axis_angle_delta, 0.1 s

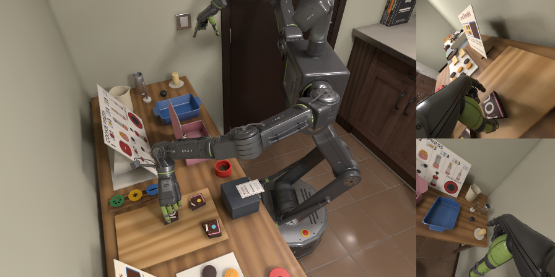R 437 -398 351, 0 0 -100, 100 0 0, 72, tips 15 -12 123, 15 106 124, 6 43 74, -10 40 66, -21 39 60. L 598 423 58, -1 1 -100, 13 -99 -1, 48, tips 15 -4 125, 15 -90 126, 6 -43 74, -10 -40 66, -21 -39 59. Base. Camera 413 1000 942, 3 -73 -68, -100 1 -6

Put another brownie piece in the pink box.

right position: 0.0 0.0 0.0; rotation: -0.10 0.83 0.55 0.1; gripper: 7.2; thumb: 0.0 0.0 0.0; index: 0.0 0.0 0.0; middle: 0.0 0.0 0.0; ring: 0.0 0.0 0.0; little: 0.0 0.0 0.0
left position: 0.0 -0.1 -1.7; rotation: 0.51 -0.85 0.15 0.1; gripper: 5.0; thumb: 0.0 0.1 -0.1; index: -0.1 -0.1 0.0; middle: 0.0 0.0 0.1; ring: 0.0 0.1 0.0; little: 0.0 -0.1 0.0
base: 0.0 0.0 0.0
